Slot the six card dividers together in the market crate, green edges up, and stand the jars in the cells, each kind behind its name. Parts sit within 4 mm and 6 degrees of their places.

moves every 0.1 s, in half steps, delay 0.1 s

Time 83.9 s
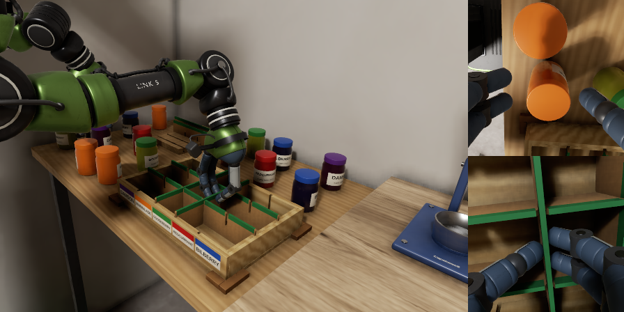C522 R497580391488599506430488570003t500489645i512510646m488510646e427523343 L419561437500600501570500572057t500537645i512464646m488464647e322516432

R498466501500498500500t500497500i500503500m500503500
R498438507500494500500t500497501i500503500
R496422518499486498500m500502501
R494424547499476498500i500502500m500502501
R489440576499468498500
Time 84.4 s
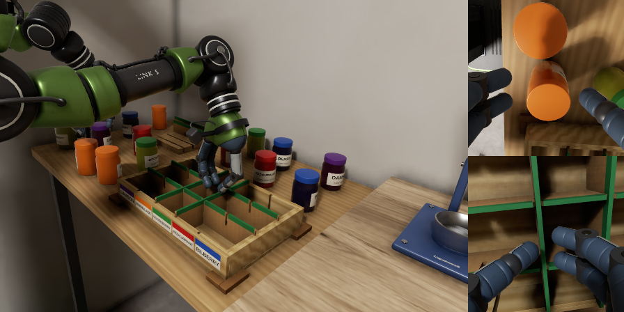C522 R497574392488599506428488569011t500485645i512513646m488513646e428523343 L419561437500600501570500572057t500537645i512464646m488464647e322516432

R486462603499460498500
R482478617499454496500
R483488619501450496500
R484492614501450496500
R484494608501448497500
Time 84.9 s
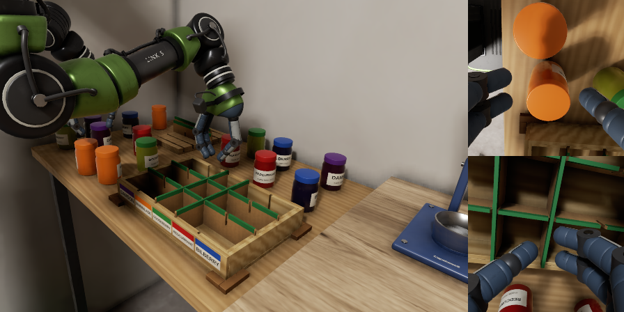C522 R495564411490599501412490546013t500484645i512515646m488515647e435523350 L419561437500600501570500572057t500537645i512464646m488464647e322516432

R484494603501448497500
R485494599503448497500
R485494599502450495500
R484494597502450495500
R484496597502448495500
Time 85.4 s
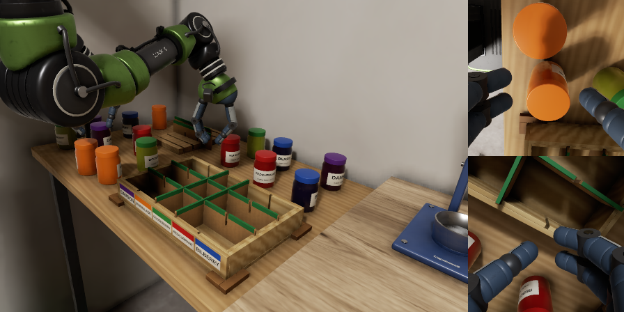C522 R492563433492600498401493512013t500484645i512515646m488515647e441523360 L419561437500600501570500572057t500537645i512464646m488464647e322516432

R485496595503448497500
R486494596503448497500
R486494598505448496500
R485494601505448496500
R484498603505450496500
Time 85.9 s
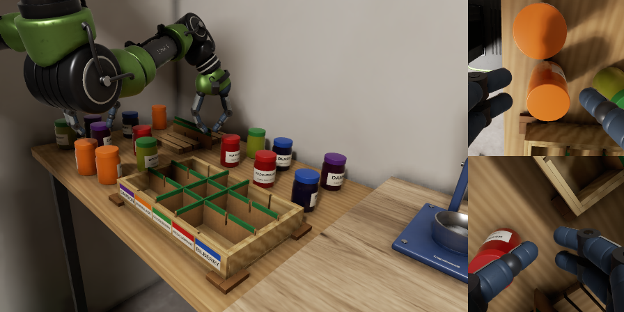C522 R490562453496600497403495476013t500484645i512515646m488515647e444521371 L419561437500600501570500572057t500537645i512464646m488464647e322516432

R484502608505450496500
R484512616506450498500
R484522621506450498500
R484526621504454499500
R484528610504462499500
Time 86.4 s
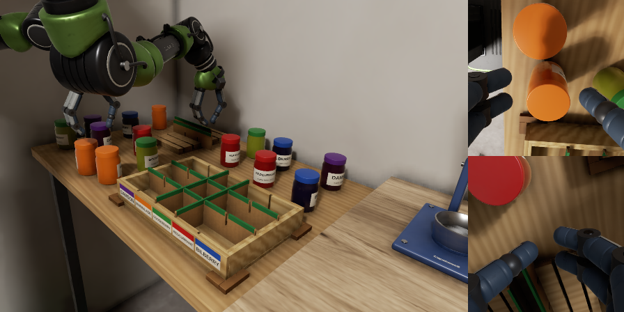C522 R487564475499600498418498443013t500484645i512515646m488515647e446516384 L419561437500600501570500572057t500537645i512464646m488464647e322516432

R487522588504474499500
R490516561504484499500
R493508534
hold
hold
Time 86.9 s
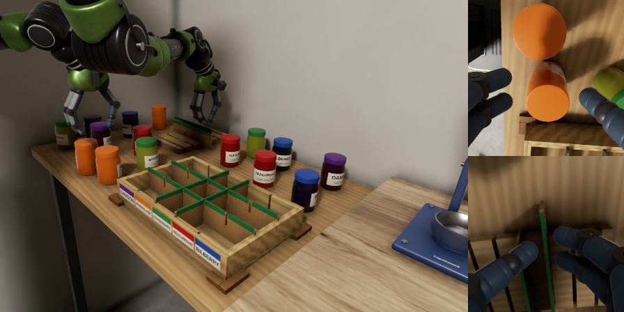C522 R484568493500600499430500429013t500484645i512515646m488515647e449510397 L419561437500600500570500572057t500537645i512464646m488464647e322516432

hold
hold
R492502507
R479506518502500499500
R460512536505500496500
R447516549508500493500
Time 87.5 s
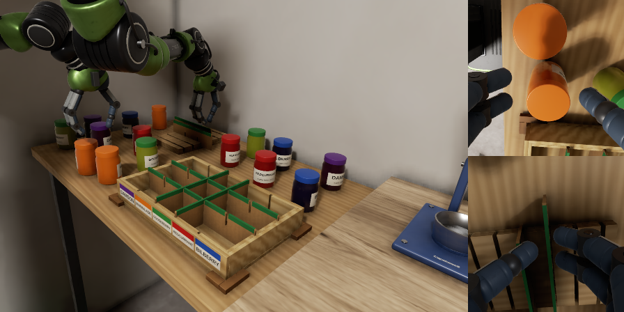C522 R483569495500600500430500429013t500484645i512515646m488515647e448509398 L419561437500600500570500572057t500537645i512464646m488464647e322516432

R439524556511500490500
R441530553511500490500
R455538540510500492500
R470544523
R486542509
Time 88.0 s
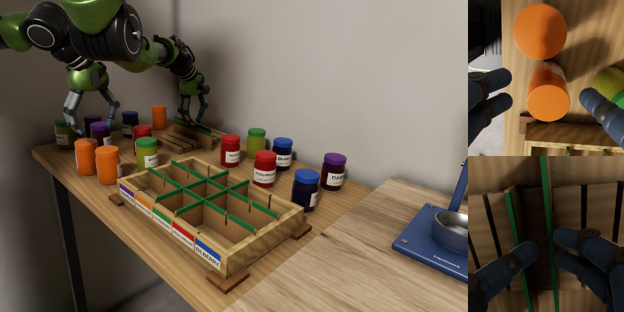C522 R473574505506600506430509429013t500484645i512515646m488515647e444506405 L419561437500600500570500572057t500537645i512464646m488464647e322516432

R496536501
R499522498
hold
hold
hold
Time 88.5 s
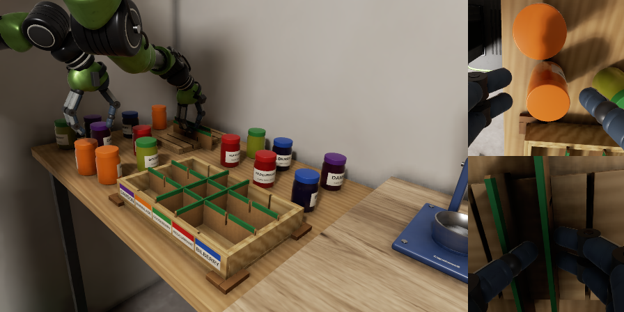C522 R471581507507600507430510429013t500484645i512515646m488515647e444504408 L419561437500600500570500572057t500537645i512464646m488464647e322516432

hold
hold
hold
Rt500504500i500496500m500496500
Rt500505500i500495500m500495500
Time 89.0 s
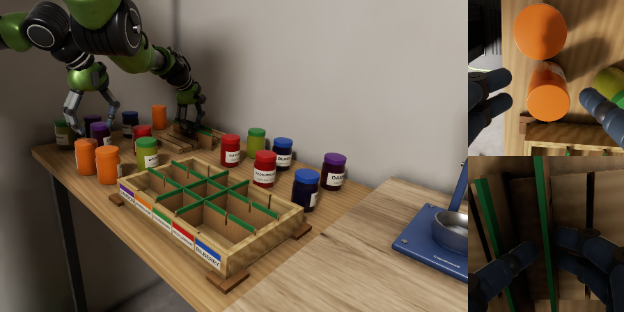C522 R471581507507599507430510429013t500484645i512515646m488515647e444504408 L419561437500600500570500572057t500537645i512464646m488464647e322516432

Rt500505500m500495500
Rt500505500i500495500m500495500
Rt500505500i500495500m500495500
Rt500501500i500495500m500499500
Rt500506497i500496498m500495498
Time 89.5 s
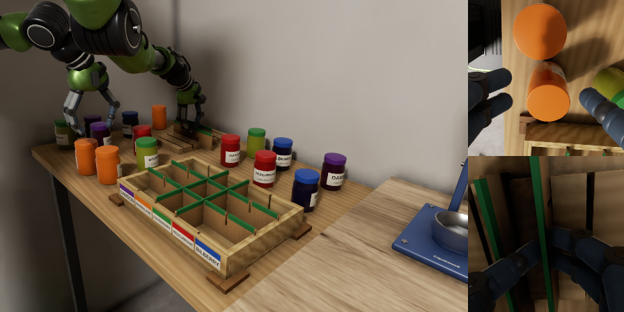C522 R471581507507599507430510429002t500490646i512509647m488509647e444504407 L419561437500600500570500572057t500537645i512464646m488464647e322516432

Rt500516491i500489494m500487494
Rt500525485i500482490m500480490
Rt500526484i500479489m500478488
R499496498
R499486498
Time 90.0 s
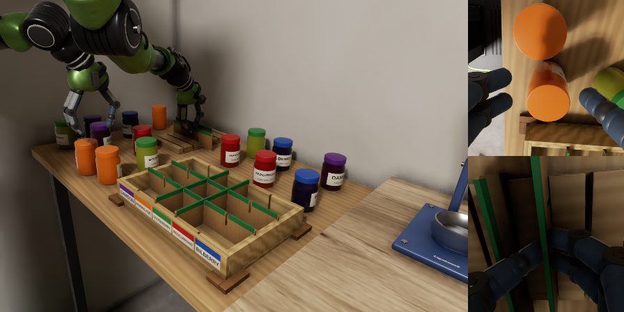C522 R471581507507600507430510429000t500493644i512508646m488508646e444504407 L419561437500600500570500572057t500537645i512464646m488464647e322516432

R501474496t500524485
R502458493
R505446485500504500500
R512432464500510500500
R519424436498518501500
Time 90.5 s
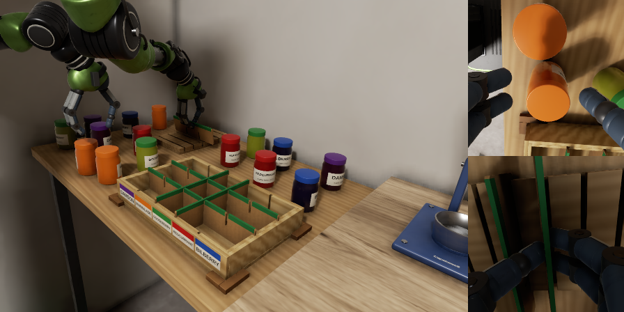C522 R471576506507599508430510429000t500493644i512508646m488508646e443505405 L419561437500600500570500572057t500537645i512464646m488464647e322516432

R526422408499526503500
R530430389497534503500
R536444375497540503500
R538460369495544504500t500523487i500479489
R539474367496546506500
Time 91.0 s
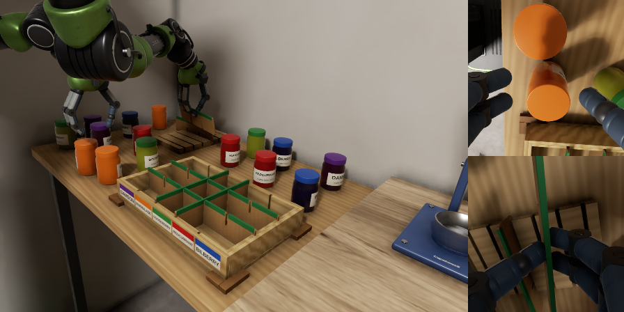C522 R476562489507600506418509443000t500494644i512508646m488508646e443514391 L419561437500600500570500572057t500537645i512464646m488464647e322516432

R538486369496548506500
R539494371496550506500
R538498376498550505500
R537500378498550505500
R536500381498550505500
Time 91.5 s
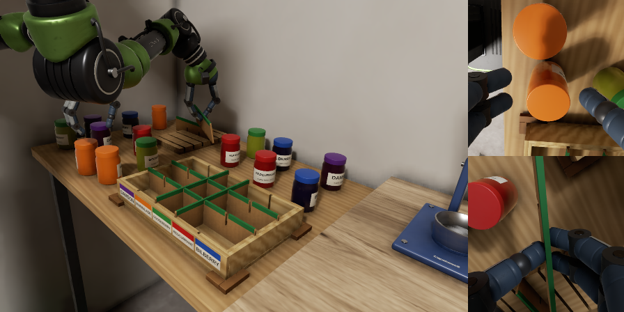C522 R484559464504600502404504472000t500493644i512508646m488508646e443520376 L419561437500600500570500572057t500537645i512464646m488464647e322516432

R535502383498548505500
R535502383498548507500
R535502383498548507500
R535500383500550506500
R534502382499550504500
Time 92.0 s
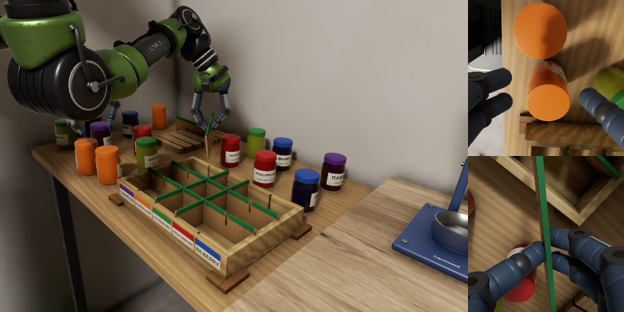C522 R491559440499600501400499506000t500493644i512508646m488508646e441522363 L419561437500600500570500572057t500537645i512464646m488464647e322516432

R535504379499548504500
R536504376499548504500
R537504372500548506500
R538504369502548506500t500522488i500478488m500478488
R539506365501546504500
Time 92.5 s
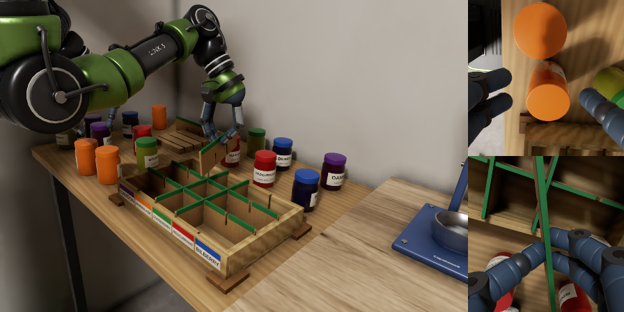C522 R498560416496600503408495539000t500493644i512508646m488508646e437523352 L419561437500600500570500572057t500537645i512464646m488464647e322516432

R538508363501542504500
R537510366501538504500
R534516377501532502500
R530522394501526502500
R520528425500518500500
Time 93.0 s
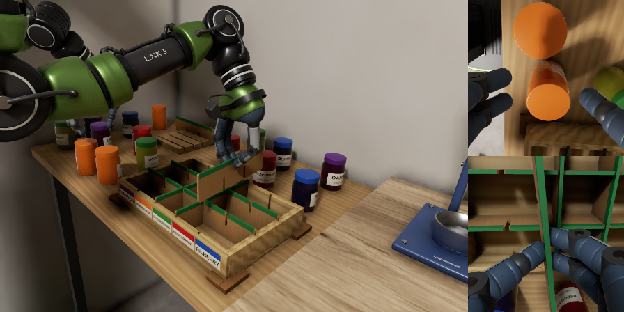C522 R506562389494600506424491564000t500493644i512508646m488508646e429523346 L419561437500600500570500572057t500537645i512464646m488464647e322516432

R511530454
R505522479
hold
hold
hold
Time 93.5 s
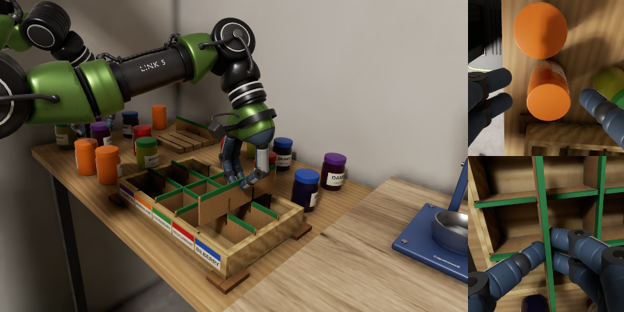C522 R509567379494600507429491570000t500493644i512508646m488508646e426523345 L419561437500600501570500572057t500537645i512464646m488464647e322516432

hold
R499500498501500502500
R499502498504502505500
R499506498505502507500
R500510500
R500512500
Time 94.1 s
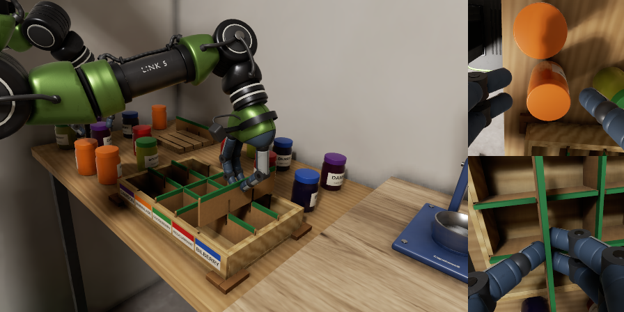C522 R509567379492599508429489570000t500493644i512508646m488508646e427523345 L419561437500600501570500572057t500537645i512464646m488464647e322516432

R500512500
R499512498
R499508496
R497506497
R494504500t500521488i500478487m500477487
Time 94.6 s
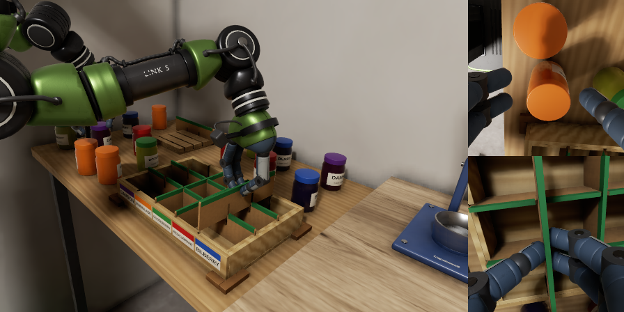C522 R509569379491599509430487570000t500493644i512508646m488508646e427523346 L419561437500600501570500572057t500537645i512464646m488464647e322516432

R496504501
R502504499
R505504496
R502504499
R495502504
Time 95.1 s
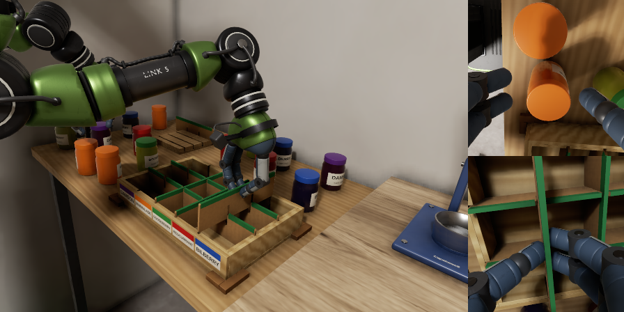C522 R509570379491599509430487570000t500493644i512508646m488508646e427523346 L419561437500600501570500572057t500537645i512464646m488464647e322516432

R495502504
R497502497
R501502491
R498502494
R494502500
